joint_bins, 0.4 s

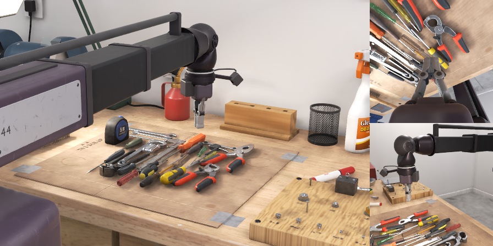R joints -94 178 188 0 -90 41, -4 844 122, 0 0 -100, 79 -61 0, 0. Torso joints 701. Camera 620 -369 558, -46 84 -30, 88 48 1

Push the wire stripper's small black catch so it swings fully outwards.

128 128 128 128 128 128 146 128
